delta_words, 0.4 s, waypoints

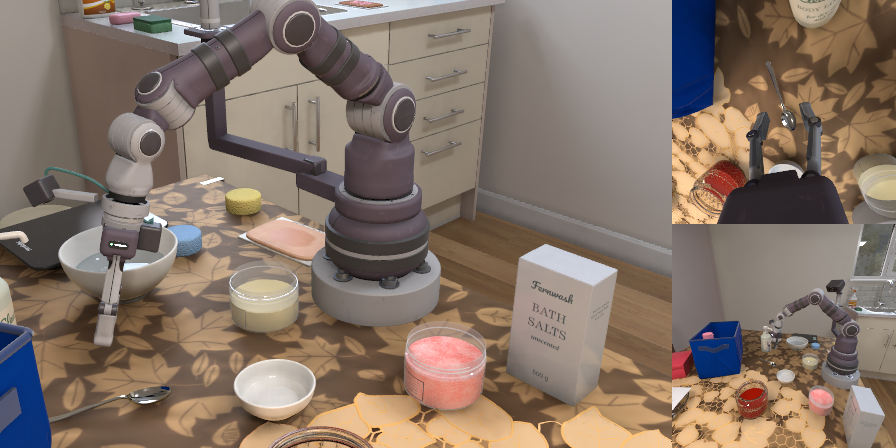R -229 399 640, -21 96 -20, -21 15 97, 41. Camera 492, 0 41 91, 100 -1 0

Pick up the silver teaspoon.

R left 2 down 20 near 8 ccw 6 tipleft 2 open 1
